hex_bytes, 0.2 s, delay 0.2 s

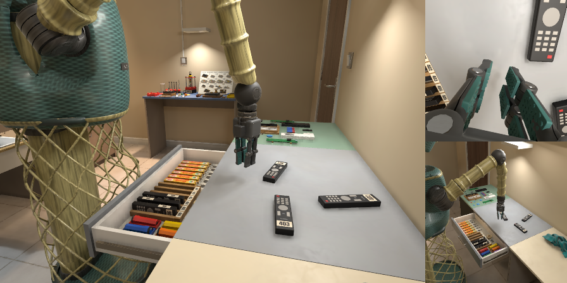R 110 337 821, 0 100 0, 71 0 -71, 24. Base. Camera 1214, 0 31 95, 100 1 0

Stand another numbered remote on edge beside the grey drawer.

8AD9348037FE7FA703C9C800800800
